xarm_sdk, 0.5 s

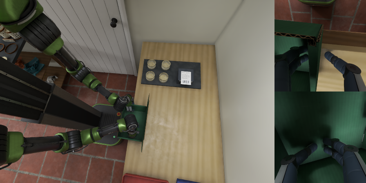R 452 -49 823, 6 23 -97, 3 97 23, 13, tips 0 -15 145, 12 14 147, -12 15 146. L 397 125 829, 19 -8 -98, 2 100 -8, 37, tips 0 19 146, 12 -36 147, -12 -34 147. Base. Camera 565 -126 1881, -13 33 -93, 99 15 -9
right.set_servo_cartesian([451.9, -49.2, 822.8, 166.7, 3.0, 177.3])
right.set_gripper_position(84)
right.move_thumb(0.0, -15.1, 145.1)
right.move_index(11.5, 14.4, 146.5)
right.move_middle(-11.5, 14.6, 146.3)
left.set_servo_cartesian([397.2, 124.5, 828.6, -175.6, 11.1, 179.6])
left.set_gripper_position(249)
left.move_thumb(0.0, 18.8, 145.8)
left.move_index(11.5, -36.4, 146.8)
left.move_middle(-11.5, -34.0, 146.7)
base.move(0.0, 0.0, 0.0)

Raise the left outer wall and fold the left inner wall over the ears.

right.set_servo_cartesian([450.3, -49.8, 807.9, 166.0, 3.0, 177.4])
right.set_gripper_position(244)
right.move_thumb(0.0, -38.2, 150.3)
right.move_index(11.5, 14.7, 146.6)
right.move_middle(-11.5, 14.7, 146.3)
left.set_servo_cartesian([398.4, 119.5, 835.9, -175.7, 10.9, 179.7])
left.set_gripper_position(108)
left.move_thumb(0.0, 7.4, 145.9)
left.move_index(11.5, -35.6, 146.9)
left.move_middle(-11.5, -33.5, 146.9)
base.move(0.0, -0.1, 0.0)
